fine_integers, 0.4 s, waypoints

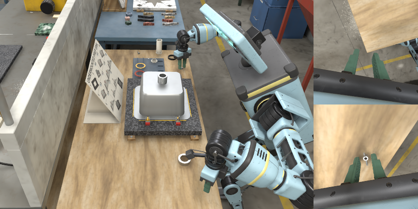R 346 -561 19, -4 5 -100, -83 -56 1, 26. L 371 486 190, 0 0 -100, -53 -85 0, 31. Base. Camera 608 1119 1076, -5 -77 -63, -100 4 3
34605,-56126,1893,-27466,14654,1002,2589,37110,48574,19014,30205,-8613,58,3099,0,0,0

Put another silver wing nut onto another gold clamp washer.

34622,-56123,1109,-27461,14657,993,2589,37098,48561,19027,30206,-8612,58,3099,-6,4,2
